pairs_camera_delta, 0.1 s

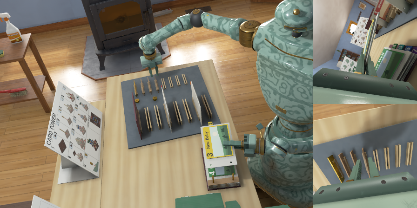R -11 -168 1945, 16 71 68, 98 -22 0, 21. L 288 167 1452, -96 -3 28, 21 58 79, 6. Base. Camera 1257, -16 -72 -67

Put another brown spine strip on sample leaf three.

R: position x=+3 y=+19 z=+16 rotation rx=-0.1 ry=-0.4 rz=-0.3 | L: position x=+0 y=+0 z=+0 rotation rx=+0.0 ry=-0.1 rz=+0.1 grip=-6 | base forward=+0 left=+0 turn_left=+0.0
